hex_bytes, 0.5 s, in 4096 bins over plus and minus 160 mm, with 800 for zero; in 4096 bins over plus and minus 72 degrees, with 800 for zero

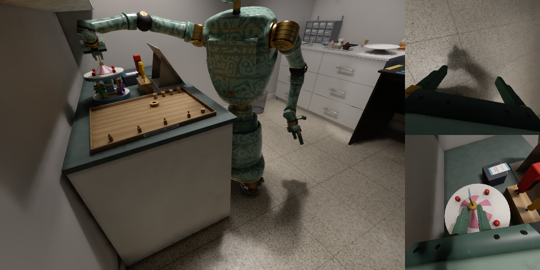R -599 179 1113, -30 69 66, 91 -1 42, 21. L 622 790 1060, 34 89 -32, -10 -30 -95, 110. Base. Camera 1233, -4 55 83, 100 6 0

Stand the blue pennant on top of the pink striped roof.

62FA04562800800800CF7800800800800800800000800800800
